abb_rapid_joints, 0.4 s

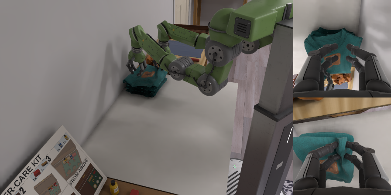R joints -27 53 17 32 141 120 -45, 640 102 99, 6 7 -100, -85 -52 -8, 12, tips 18 -16 145, 18 12 144, -18 12 144, -18 -11 144. L joints 12 12 69 35 53 -133 -111, 619 295 147, 20 -3 -98, 84 52 16, 20, tips 18 18 147, 18 -18 146, -18 -18 146, -18 18 147. Torso joints 643. Base. Camera -579 984 916, 70 -43 -57, -56 -83 -5
T_ROB_R: MoveAbsJ [-27.3,53.2,16.5,32.2,141.4,119.8,-44.9], vmax, fine, tool0;
T_ROB_R: g_MoveTo 11.8;
T_ROB_R: Set_thumb [18.1,-15.5,145.1];
T_ROB_R: Set_index [18.4,12.3,144.3];
T_ROB_R: Set_middle [-18.4,12.0,144.3];
T_ROB_R: Set_ring [-18.4,-11.2,144.1];
T_ROB_L: MoveAbsJ [12.0,11.7,69.0,35.4,52.7,-132.5,-110.6], vmax, fine, tool0;
T_ROB_L: g_MoveTo 19.8;
T_ROB_L: Set_thumb [18.4,18.0,146.6];
T_ROB_L: Set_index [18.4,-17.8,146.3];
T_ROB_L: Set_middle [-18.4,-17.8,146.4];
T_ROB_L: Set_ring [-18.4,18.2,146.8];
Set_torso [642.6];
Set_base [0.0,0.0,0.0];

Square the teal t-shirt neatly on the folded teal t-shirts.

T_ROB_R: MoveAbsJ [-27.0,52.7,19.0,33.2,140.2,121.9,-45.8], vmax, fine, tool0;
T_ROB_R: g_MoveTo 12.7;
T_ROB_R: Set_thumb [18.1,-15.0,145.0];
T_ROB_R: Set_index [18.4,13.7,145.6];
T_ROB_R: Set_middle [-18.4,14.4,145.5];
T_ROB_R: Set_ring [-18.4,-14.1,145.5];
T_ROB_L: MoveAbsJ [14.8,5.3,73.1,39.1,56.6,-132.4,-112.0], vmax, fine, tool0;
T_ROB_L: g_MoveTo 19.6;
T_ROB_L: Set_thumb [18.4,18.1,146.6];
T_ROB_L: Set_index [18.4,-18.0,146.1];
T_ROB_L: Set_middle [-18.4,-17.0,146.3];
T_ROB_L: Set_ring [-18.4,18.3,146.8];
Set_base [0.1,0.0,0.0];
